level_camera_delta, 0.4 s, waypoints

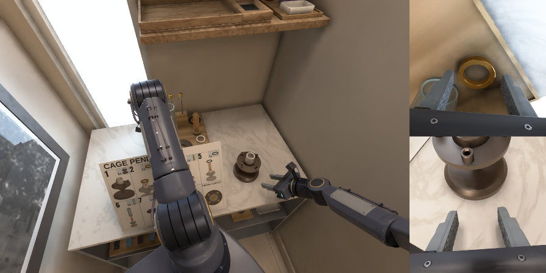R 272 749 378, -47 71 52, 74 0 68, 50. L -252 770 687, 10 98 19, -88 0 47, 61. Base. Head 54 50. Camera 1541, 0 77 64, 100 0 0

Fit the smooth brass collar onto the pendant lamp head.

L502515503500500500500 B500500500 E499500
